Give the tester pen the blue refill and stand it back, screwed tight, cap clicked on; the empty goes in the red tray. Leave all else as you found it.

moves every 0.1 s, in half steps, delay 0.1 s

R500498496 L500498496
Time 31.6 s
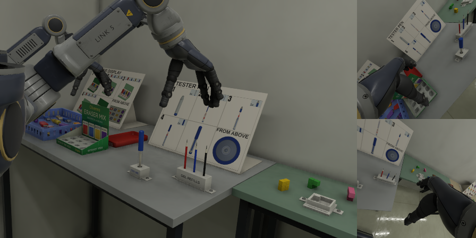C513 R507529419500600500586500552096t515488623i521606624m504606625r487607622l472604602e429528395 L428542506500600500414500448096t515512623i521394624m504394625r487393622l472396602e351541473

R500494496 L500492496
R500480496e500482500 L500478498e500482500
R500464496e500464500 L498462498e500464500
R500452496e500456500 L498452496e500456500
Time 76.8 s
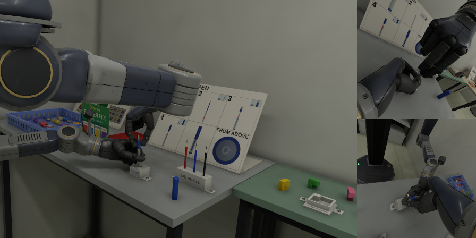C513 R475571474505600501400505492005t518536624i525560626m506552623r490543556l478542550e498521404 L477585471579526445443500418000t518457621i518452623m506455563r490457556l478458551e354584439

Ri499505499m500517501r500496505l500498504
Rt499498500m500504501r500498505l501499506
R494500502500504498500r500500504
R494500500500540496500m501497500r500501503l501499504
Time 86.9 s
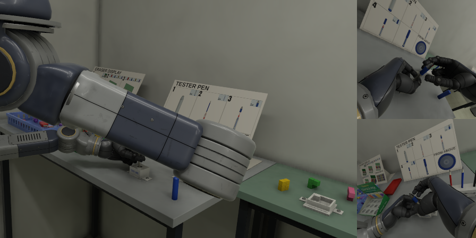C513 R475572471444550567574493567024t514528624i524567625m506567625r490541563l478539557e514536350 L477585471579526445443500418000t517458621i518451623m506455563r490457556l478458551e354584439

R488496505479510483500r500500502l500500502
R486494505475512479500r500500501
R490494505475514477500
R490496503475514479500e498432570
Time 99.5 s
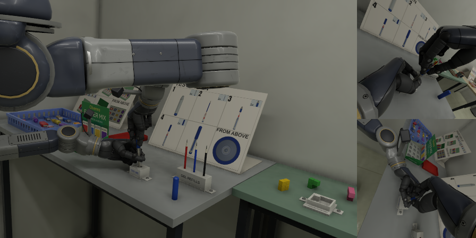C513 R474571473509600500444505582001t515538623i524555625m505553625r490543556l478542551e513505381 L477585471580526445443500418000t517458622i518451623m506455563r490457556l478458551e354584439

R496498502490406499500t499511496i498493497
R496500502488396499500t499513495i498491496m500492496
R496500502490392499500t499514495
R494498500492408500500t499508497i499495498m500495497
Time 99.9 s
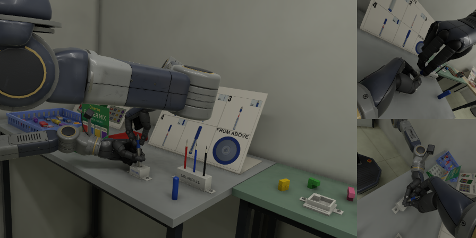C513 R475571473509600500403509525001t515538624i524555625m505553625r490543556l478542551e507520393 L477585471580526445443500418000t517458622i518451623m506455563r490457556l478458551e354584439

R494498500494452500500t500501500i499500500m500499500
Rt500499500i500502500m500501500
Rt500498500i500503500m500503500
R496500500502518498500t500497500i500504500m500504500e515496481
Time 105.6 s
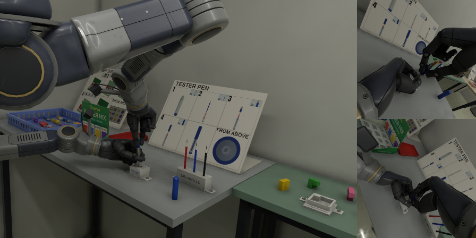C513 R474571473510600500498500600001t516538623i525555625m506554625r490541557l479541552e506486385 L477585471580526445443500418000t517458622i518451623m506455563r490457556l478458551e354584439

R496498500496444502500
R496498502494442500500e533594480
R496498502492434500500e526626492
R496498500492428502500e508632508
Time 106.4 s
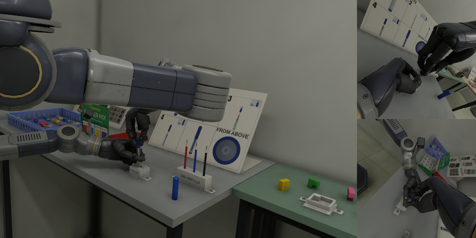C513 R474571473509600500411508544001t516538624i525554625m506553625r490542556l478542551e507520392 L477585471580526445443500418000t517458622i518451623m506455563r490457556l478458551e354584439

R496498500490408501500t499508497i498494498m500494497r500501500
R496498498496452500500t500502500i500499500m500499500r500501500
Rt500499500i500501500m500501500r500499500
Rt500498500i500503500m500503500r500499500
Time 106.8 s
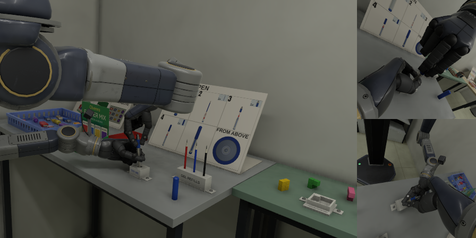C513 R474571473508600500401508494002t516537624i525555625m506553625r490543556l478542551e499520403 L477585471580526445443500418000t518458622i518451623m506455563r490457556l478458551e354584439

R498500498500518498500t500497500i500504500m500503500e513496485
R498500500504560498500t500496500i500504500m500503500
R496500498508594498500t500498500m500503500e559510418
R494498496510606499500t500500499
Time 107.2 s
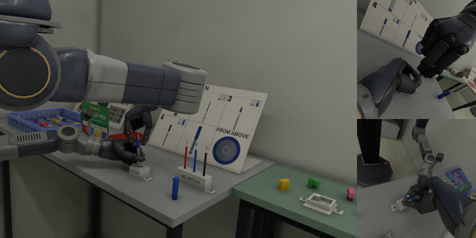C513 R475571473509600500403509522011t516533624i525559625m506558626r490542556l478542551e506520393 L477585471580526445443500418000t517458622i518451623m506455563r490457556l478458551e354584439

R494498498510602501500e543486423
R492498502510592501500t500501500m500500499
R492498502510584499500
R492496500508578500500
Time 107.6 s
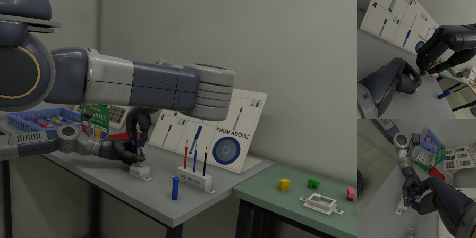C513 R475571473509600499442506581011t516534624i525560625m506560625r490542556l478542551e513515380 L477585471580526445443500418000t517458622i518451623m506455563r490457556l478458551e354584439

R492498498508574502500i500501500m500502500r500499502l500499501e504474494
R492498500508574500500t500499500l500499502
R492498500508578500500i499501500r500500503l500499503
R492498502508584500500i499501500r500500504l501499503
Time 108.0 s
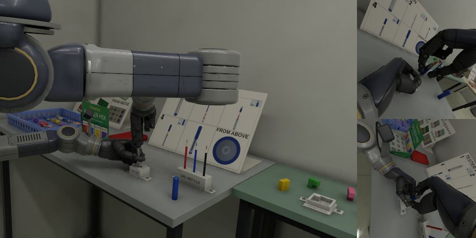C513 R474571472509600500495501600013t516533624i525561625m506562625r490541558l478541552e513510382 L477585471580526445443500418000t517458622i518451623m506455563r490457556l478458551e354585439

R492498504508588500500r500499503l501500503e473502558
R492498502508596500500t499499500r500498503l500500503e460506573
R494500502510604499500r500499503l500500503e449508583
R494500502510608499500
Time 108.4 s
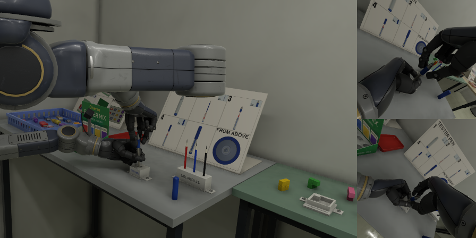C513 R474571473508600501559495580014t515532624i524562625m506562625r490539562l478540556e505511396 L477585471580526445443500418000t518458622i518451623m506455563r490457556l478458551e354584439

R494498502508608498500r500500502e431522582
R492502500506610500500r500500502l500500501e424518577
R492502500506610500500e420490571
R494502500506608500500r500501501e418462561
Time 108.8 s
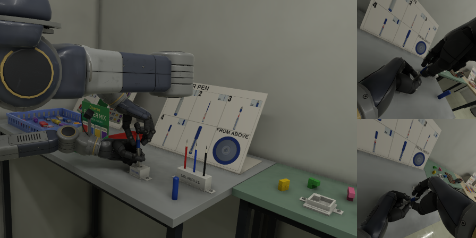C513 R474571473508600502597491522015t515532624i524562625m506562625r490539565l478540558e494514409 L477585471580526445443500418000t517458622i518451623m506455563r490457556l478458551e354584439

R494498500508608498500r500501501e417460553
R494496500510608499500l501499501e422476543
R494496502508600500500e428494534
R496496502504562500500e453498521
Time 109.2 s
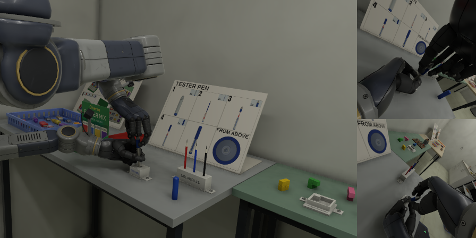C513 R474571473509600501576493436015t515532624i524562625m506562625r490540566l479539559e473507422 L477585471580526445443500418000t518458622i518451623m506455563r490457556l478458551e354584439

R496498500502522500500
hold
hold
Rt500502500i500496500m500496500
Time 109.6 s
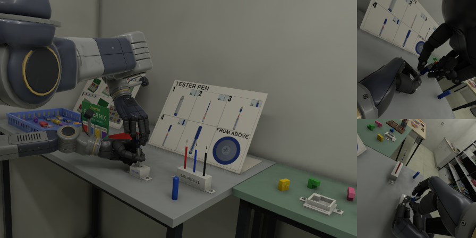C513 R474571473509600500563494422015t515532624i524562625m506562625r490540566l479539560e471507423 L477585471580526445443500418000t517458622i518451623m506455563r490457556l478458551e354584439

R494498502500498498500t500503500i500495500
Rt500503501i500495500m500495500
R494498500500498498500t500503501i499494500m500495500
R494498500500498500500t500504500i499494500m500495500
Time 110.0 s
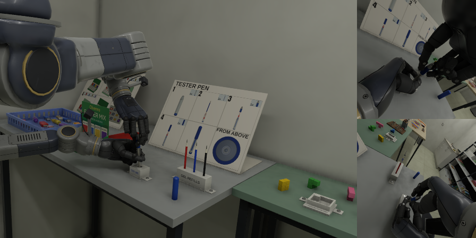C513 R474571473510600500564494423007t515534624i524557626m506557625r490540566l479539560e471507423 L477585471580526445443500418000t518458622i518451623m506455563r490457556l478458551e354584439

R496500500498490500500t500501500m500499500
R494500500496454500500t501508497i499497498m500497498r500500499l500500499
R494500500492414498500t501514495i499495497m500495497r500500497l500500497e541464478
R494500498490396499500t502518493i498493496m500492496l501500497
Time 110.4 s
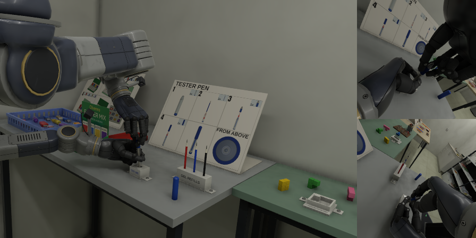C513 R474571473509600501580493441004t515536624i524554626m506556625r490540566l479539559e476502420 L477585471580526445443500418000t518458622i518451623m506455563r490457556l478458551e354584439

R496498498490394499500t501516494r500500497e556450459
R496498498490394501500t500516494r500500497l501501498
R496498498488392499500m499492496l500500498e561458444
R496498498490392499500r500500497l500500498
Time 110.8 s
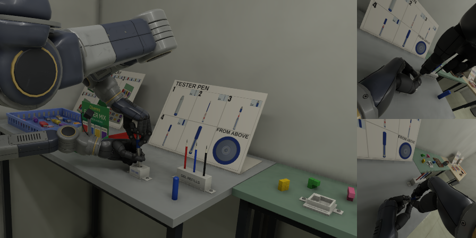C513 R474571473509600501599491508002t516537624i524554625m507556625r490540562l479539556e485495413 L477585471580526445443500418000t517458622i518451623m506455563r490457556l478458551e354584439

R496498498490394501500r500500497l500500498e564466428
R498498498490394501500
R498498498490396499500r500501497l500501498e557484420
R498498498492408500500
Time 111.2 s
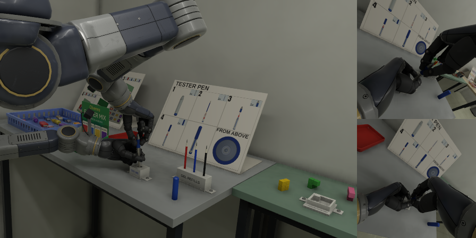C513 R474571473509600500554495584002t516538624i524555625m506555625r490540559l479540553e501487394 L477585471580526445443500418000t518458622i518451623m506455563r490457556l478458551e354584439

R498498500492422500500t498514495i498491497e525486450
R498500500492430500500i498490496r500501499l500501499
R496498500494436500500e518506471
R498498502494442502500
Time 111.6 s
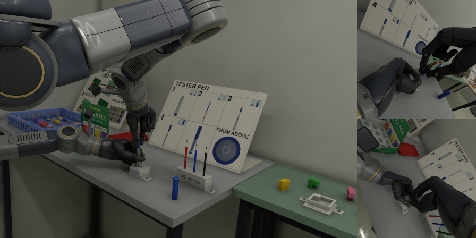C513 R474571472510600500498500600002t516539624i524555625m506556625r490541557l478541552e506485385 L477585471580526445443500418000t518458622i518451623m506455563r490457556l478458551e354584439

R496500502494444502500t501515495i498491497r499501499
R496498502494440500500e537602480
R496498502494434500500i498492497r500502499e529634490
R496498502494428500500t500511496i498494498m500494497e510632503
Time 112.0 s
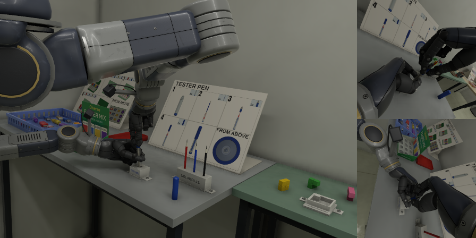C513 R474571473510600500455504589001t517539624i525554625m506556625r490542556l478541551e513505381 L477585471580526445443500418000t518458622i518451623m506455563r490457556l478458551e354584439

R496498502492420500500t499512496e486610533
R496498502490408499500t500513495i497492497m500493497
R494500502490396499500t500515494i497491496m500492496
R494500502490392499500
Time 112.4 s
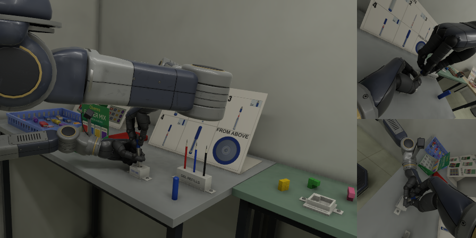C513 R475571473509600500411508544001t517539624i524555626m506556625r490543556l478541551e507520392 L477585471580526445443500418000t518458622i518451623m506455563r490457556l478458551e354584439

R494498500490408499500t500509497i499494498m500495498
R494498500494450498500t500502499i500499500m500499500
Rt500499500i500502500m500502500
R496498498500502498500t500499500i500503500m500504500
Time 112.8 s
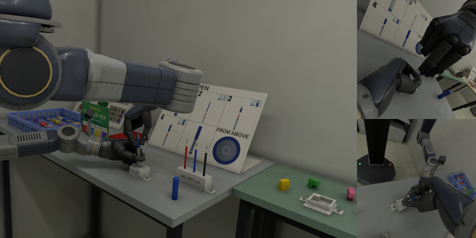C513 R474571473508600500401508493003t517537624i525555626m506555625r490543556l478541551e498519404 L477585471580526445443500418000t518458622i518451623m506455563r490457556l478458551e354584439

R496498500502520498500t500498500i500504500m500505500e515498483
R496500500506560498500t499496500i500506500m500505500r500499501l500499501
R496500498508592498500t499496500r500499502l501498503e559508418
R496498498510604499500t498498500r500498506l501498505
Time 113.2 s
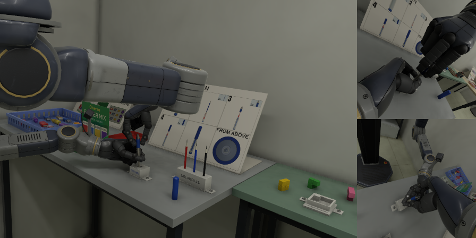C513 R474571473510600500401510513010t517534624i524560626m506560625r490543556l478541551e503520398 L477585471580526445443500418000t518458622i518451623m506455563r490457556l478458551e354584439

R494496500512602501500t499499500i499500500r500499504e543486423
R492498500510590501500r500499507
R492498500508582500500l500500502
R494498500508578500500r500499503
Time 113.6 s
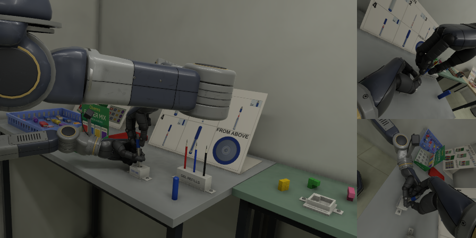C513 R474571473509600499442506581015t516532624i524562625m506562625r491541563l479539556e513515381 L477585471580526445443500418000t517458622i518451623m506455563r490457556l478458551e354584439

R494498500508576500500r500499502l500500502
R494498500508574500500l500500502
R492498502508576500500t499500500
R492498502508582500500
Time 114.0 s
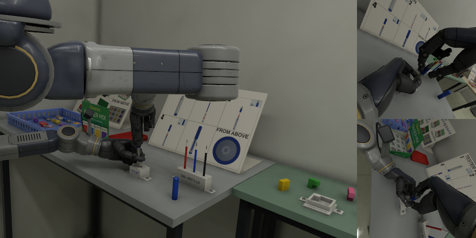C513 R474571472509600500487501599015t516532624i523562625m506562625r491540566l479539559e513509380 L477585471580526445443500418000t517458622i518451623m506455563r490457556l478458551e354584439

R492498502508588500500
R494500502510598499500
R494500502510606499500e449516583
R494498504510608499500e435512588
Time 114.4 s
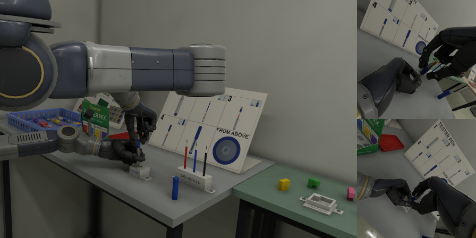C513 R474571473508600501559494580015t515532624i523562625m506562625r491540566l478539559e505511396 L477585471580526445443500418000t517458622i518451623m506455563r490457556l478458551e354584439

R494498502508608500500
R494500500508610500500e426520575
R492502498506610500500e420492571
R492502500506608498500e416462561
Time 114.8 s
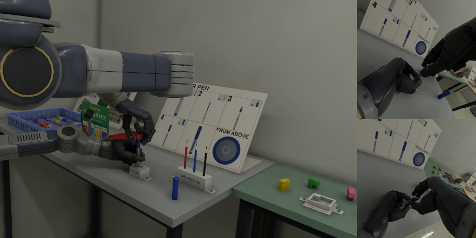C513 R474571473509600502599491512015t515532624i523562625m506562625r491540566l478539559e490513412 L477585471580526445443500418000t518458622i518451623m506455563r490457556l478458551e354584439

R494500500508608498500e417454551
R496496502510608499500e422478543
R496494502510600499500e430492534
R494498500506562500500
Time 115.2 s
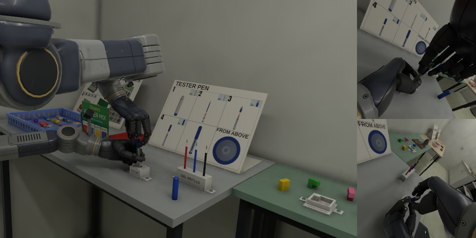C513 R474571473510600501576493436015t515532624i523562625m506562625r491540566l478539559e473507422 L477585471579526445443500418000t517458622i518451623m506455563r490457556l478458551e354584439

R494498500502522500500
hold
hold
Rt500504500i500496500m500496500
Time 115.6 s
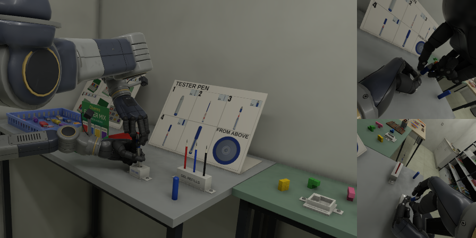C513 R474571473510600500563494423015t515532624i523562625m506562625r491540566l478539559e471507423 L477585471580526445443500418000t518458622i518451623m506455563r490457556l478458551e354584439

Rt500505500i500495500
R494498500500498500500t500505500i500495500m500496500
Rt500501500i500494500m500496500
R496498500500498498500t500499500i500496500m500496500
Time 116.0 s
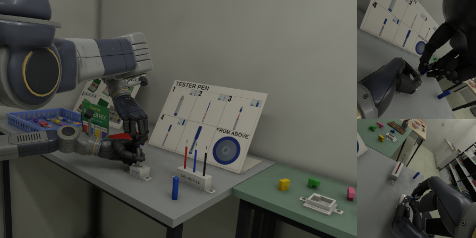C513 R474571473510600501564494423007t515535625i524557626m506558625r491540566l478539559e471507423 L477585471580526445443500418000t518458622i518451623m506455563r490457556l478458551e354584439

R496498500498490498500i500500499m500495500
R494498500496454500500t500503499i500497499m501500500e518476493
R494500502492414500500t501510497i499495498m500498498r499501499l500500499
R494500500490396499500t501515496i498491498m500495497r500500497l501500497
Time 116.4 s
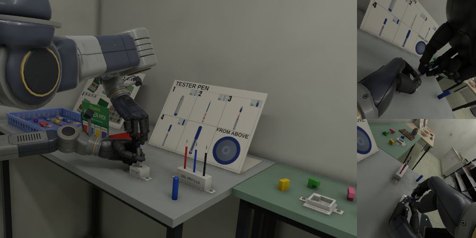C513 R474571473510600501581493441005t515535625i524555626m506556626r491540566l478539559e474505422 L477585471579526445443500418000t518458622i518451623m506455563r490457556l478458551e354584439

R494498500490394499500t502518494i497490497m499492496r500500497e554454461
R496498498488394499500i498490496r500500497l501501497
R496498498488394499500i498490496r500500497l501501498e559452444
R496498498490394501500t501517494r500500497l500500498
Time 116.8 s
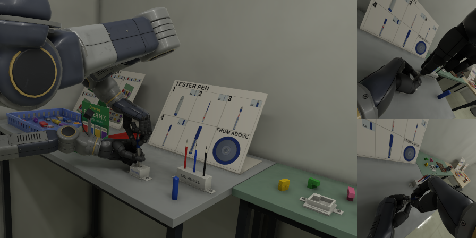C513 R474571473510600500598490518001t516537624i524553626m506554624r490540563l479540556e485495413 L477585471580526445443500418000t518458622i518451623m506455563r490457556l478458551e354584439

R496498498490392501500r500500497l500500498e564468428
R496498500488392499500
R496498500490396499500m500494497r500501497l500501498e555484423
R496498500492408500500
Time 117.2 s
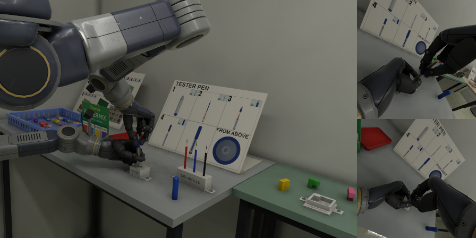C513 R474571473510599500553495584001t516538624i525553626m506554624r490540560l479540553e498488398 L477585471580526445443500418000t518458622i518451623m506455563r490457556l478458551e354584439

R496500500492422500500e527484448
R496500500492430500500t500515494i497489496r499501498l500501499
R496500500492436500500
R496500502494440502500
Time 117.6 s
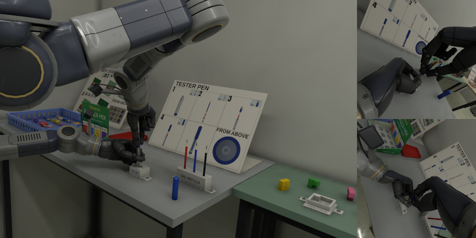C513 R474571472511599500491501600000t516539624i525553626m506555625r490541557l478541551e506485385 L477585471580526445443500418000t518458622i518451623m506455563r490457556l478458551e354584439

R496500502494442502500r500502499
R494500502494440500500e535600482
R494498502492434500500t500513495i496491496m500494497e528630492
R494498502492428500500t500511496i497492496m500495498e508632508
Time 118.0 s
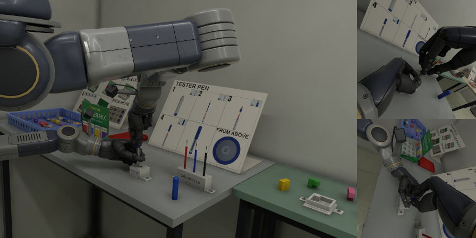C513 R474571473510599500448505585001t515538624i525553626m506555625r490543556l478542551e512505381 L477585471580526445443500418000t518458622i518452623m506455563r490457556l478458551e354584439

R496498502492418500500e486610533
R496498502490406499500t501513496
R496500502490396499500t501512496i497492497
R496500502490392499500t501513496
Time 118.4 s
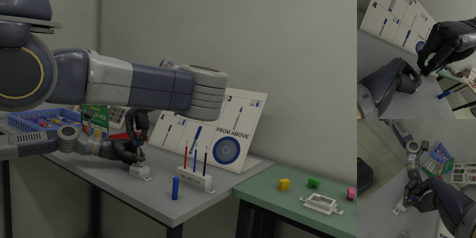C513 R474571473509600500406509532001t515538624i525553625m506555625r490543556l478542551e507520393 L477585471580526445443500418000t518458622i518451623m506455563r490457556l478458551e354584439

R494498500490412499500t501507498i498495499m500497499
R494498500494456498500t500501500i500499500m500499500
Rt500499500i501501500m500502500
Rt500498499i501503499m500503500
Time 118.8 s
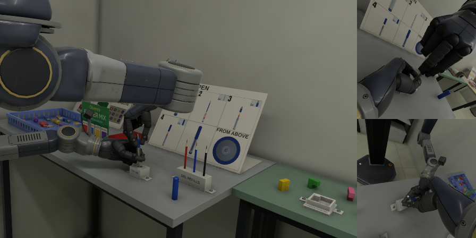C513 R474570473508600500401508493004t515536625i525553626m506555625r490543556l478542551e499519403 L477585471580526445443500418000t518458622i518451623m506455563r490457556l478458551e354584439

R496500500502522496500t500497499i500505500m500505500e517496479
R496500500506564498500t500496499i500507499m500506500r500499502l500499502
R496498498510596499500t500496500i499506500r500498504e561504416
R496498498512604499500t500499500r500497505l501498505
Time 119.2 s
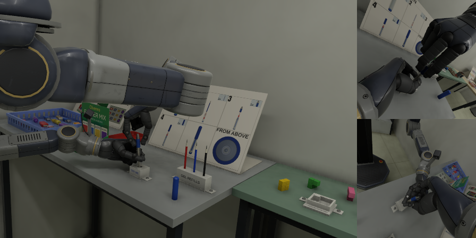C513 R474571473510600500406509534014t515532624i525560625m506561625r490542558l478541553e507520392 L477585471579526445443500418000t518458622i518452623m506455563r490457556l478458551e354584439

R494496500512600499500t500500501r500499506l500499504
R492496502510590501500m501500500e527472448
R492498502510580501500i499500500r500501503l500500502
R492500500508576500500r500500502
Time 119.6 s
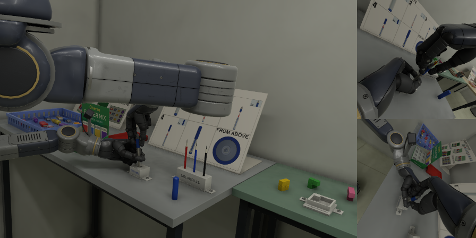C513 R474571473510600500443506582015t515531625i524562625m506562625r490541564l478540557e512516382 L477585471580526445443500418000t518458622i518451623m506455563r490457556l478458551e354584439

R492498498508576500500r500500502l501500502e502478498
R494498500508576500500e495484512
R494500500508578502500
R494498502508582500500
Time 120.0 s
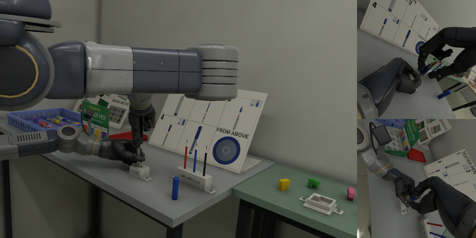C513 R474571472509600500503499600015t515532625i523562625m507562625r490541566l479540559e512509382 L477585471579526445443500418000t518458622i518451623m506455563r490457556l478458551e354584439

R494498504508588500500e473500556
R492498504510598499500
R494498502510606499500e443510588
R494498502510608499500
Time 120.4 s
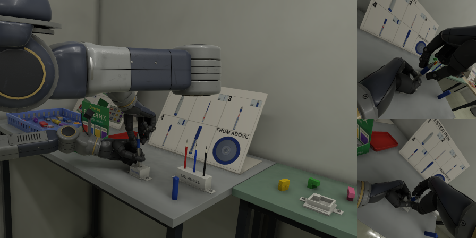C513 R474571473509600501560494579015t515532625i523562625m507562625r490541566l479540559e507510392 L477585471580526445443500418000t518458622i518451623m506455563r490457556l478458551e354584439

R494500502510608499500e431522580
R492502500508610500500e424518575
R494500500506610500500e420490571
R494500500506610500500e417464559
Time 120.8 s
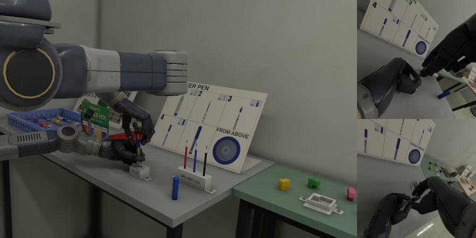C513 R474571473509600501600491500015t515532625i523562625m507562625r490541566l479540559e489512413 L477585471579526445443500418000t517458622i518451623m506455563r490457556l478458551e354584439

R494498500508608498500e417456549
R494496500510608499500e422480543
R494496502510598499500e432496532
R496498502506558500500
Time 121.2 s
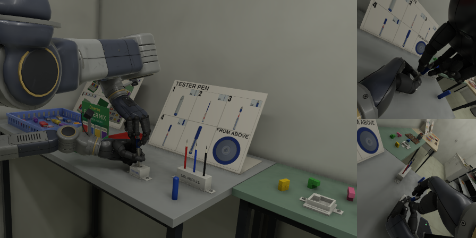C513 R474571473510600500569493428015t515532625i523562625m507562625r490541566l479540559e473507422 L477585471579526445443500418000t518458622i518452623m506455563r490457556l478458551e354584439

hold
hold
Rt500502500
Rt500506500i500496500m500496500
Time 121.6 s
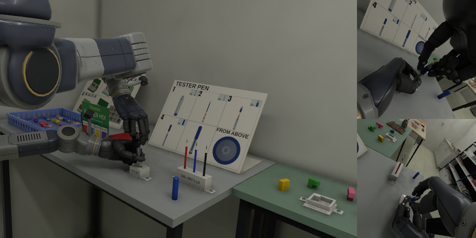C513 R474570473510600501563494423015t515532625i523562625m507562625r490541566l479540559e471507423 L477585471580526445443500418000t518458622i518451623m506455563r490457556l478458551e354584439

hold
R494500500498498500500t500506500i500495500m500496500
Rt500501499i500495500m500496500
Ri500495500m500495500
